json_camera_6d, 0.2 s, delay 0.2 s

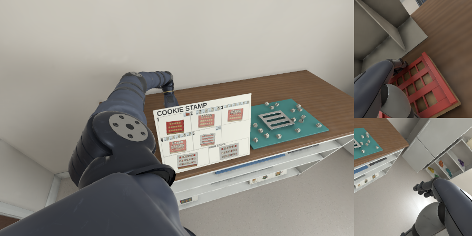R 475 141 117, 0 68 73, 86 -38 35, 96, tips 15 -12 123, 21 106 124, 4 106 125, -13 107 122, -28 104 102. L -45 -6 867, 0 68 73, -25 -71 66, 96, tips 15 11 122, 21 -115 119, 4 -113 121, -12 -113 118, -28 -108 99. Base. Head 59 47. Camera 653, 0 -68 -73
{"right": {"position": [0.475, 0.141, 0.117], "rotation": [-0.518, -0.627, 0.582, 0.855, -0.379, 0.353], "gripper": 0.096, "thumb": [0.015, -0.012, 0.123], "index": [0.021, 0.106, 0.124], "middle": [0.004, 0.106, 0.125], "ring": [-0.013, 0.107, 0.122], "little": [-0.028, 0.104, 0.102]}, "left": {"position": [-0.045, -0.006, 0.867], "rotation": [-0.968, 0.186, -0.170, -0.252, -0.706, 0.662], "gripper": 0.096, "thumb": [0.015, 0.011, 0.122], "index": [0.021, -0.115, 0.119], "middle": [0.004, -0.113, 0.121], "ring": [-0.012, -0.113, 0.118], "little": [-0.028, -0.108, 0.099]}, "base": [0.000, 0.000, 0.000], "head": [1.025, 0.823]}

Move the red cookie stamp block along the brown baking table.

{"right": {"position": [0.475, 0.141, 0.117], "rotation": [-0.518, -0.627, 0.582, 0.855, -0.380, 0.352], "gripper": 0.096, "thumb": [0.015, -0.012, 0.123], "index": [0.021, 0.106, 0.124], "middle": [0.004, 0.106, 0.125], "ring": [-0.013, 0.107, 0.122], "little": [-0.028, 0.104, 0.102]}, "left": {"position": [-0.045, -0.016, 0.856], "rotation": [-0.968, 0.186, -0.171, -0.253, -0.709, 0.659], "gripper": 0.095, "thumb": [0.015, 0.002, 0.124], "index": [0.021, -0.111, 0.120], "middle": [0.004, -0.109, 0.122], "ring": [-0.012, -0.111, 0.119], "little": [-0.028, -0.108, 0.100]}, "base": [0.000, 0.000, 0.000], "head": [1.024, 0.823]}
